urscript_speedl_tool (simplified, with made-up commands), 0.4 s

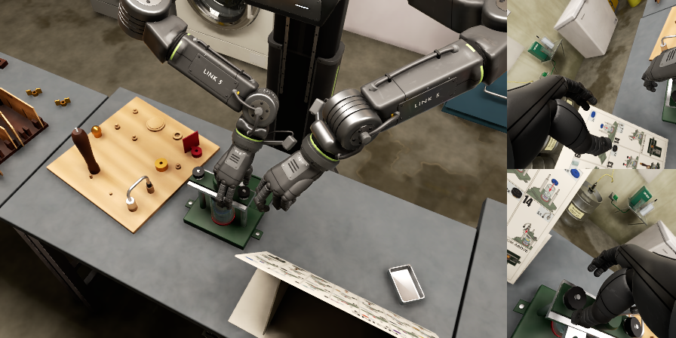R -20 809 527, 0 100 0, -60 0 -80, 59, tips 10 4 105, 20 75 105, 6 76 105, -8 34 56, -18 33 50. L 61 664 424, 0 100 0, 92 0 39, 50, tips 12 -8 104, 20 -70 106, 5 -71 105, -8 -34 56, -18 -33 50. Base. Camera 985, 2 81 59, 100 -2 0

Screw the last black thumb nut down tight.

right: speedl(in_tool([0.016, -0.012, -0.032, 0.00, 0.00, -0.13]), a=5)
right: rq_move(63)
right: set_thumb([0.002, 0.005, 0.001])
right: set_index([0.000, 0.000, 0.000])
right: set_middle([0.000, 0.000, 0.000])
right: set_ring([0.000, 0.000, 0.000])
right: set_little([0.000, 0.000, 0.000])
left: speedl(in_tool([0.000, 0.000, 0.000, 0.00, 0.00, 0.00]), a=5)
left: rq_move(98)
left: set_thumb([0.000, 0.000, 0.000])
left: set_index([0.000, 0.000, 0.000])
left: set_middle([0.000, 0.000, 0.000])
left: set_ring([0.000, 0.000, 0.000])
left: set_little([0.000, 0.000, 0.000])
set_base([0.000, 0.000, 0.000])
